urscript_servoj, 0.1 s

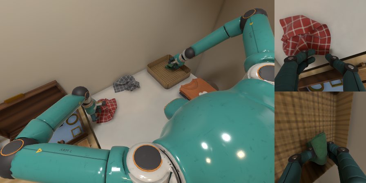R joints 100 74 -124 104 39 -29 90, 555 -353 843, 58 0 -82, 82 1 58, 4, tips 0 -11 146, 12 8 148, -12 12 148. L joints 82 76 -85 104 -92 65 -160, 467 307 862, 8 -4 -100, -89 44 -9, 26, tips 0 22 145, 12 -21 147, -12 -21 147. Torso joints 474. Base. Camera 1 254 1545, 55 -27 -79, -53 -85 -8
servoj([1.7481, 1.2934, -2.1678, 1.8160, 0.6861, -0.5053, 1.5684]) # right
rq_move(247) # right
set_thumb([0.000, -0.011, 0.146]) # right
set_index([0.012, 0.008, 0.148]) # right
set_middle([-0.012, 0.012, 0.148]) # right
servoj([1.4277, 1.3300, -1.4871, 1.8157, -1.5988, 1.1289, -2.7941]) # left
rq_move(203) # left
set_thumb([0.000, 0.022, 0.145]) # left
set_index([0.012, -0.021, 0.147]) # left
set_middle([-0.012, -0.021, 0.147]) # left
set_torso([0.474])
set_base([0.000, 0.000, 0.0000])

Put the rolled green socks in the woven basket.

servoj([1.4961, 1.3752, -1.9184, 1.9123, 0.3312, -0.6290, 1.7373]) # right
rq_move(255) # right
set_thumb([0.000, 0.002, 0.141]) # right
set_index([0.012, -0.003, 0.143]) # right
set_middle([-0.012, 0.000, 0.143]) # right
servoj([1.4254, 1.3273, -1.4887, 1.8122, -1.5987, 1.1279, -2.7957]) # left
set_thumb([0.000, 0.022, 0.146]) # left
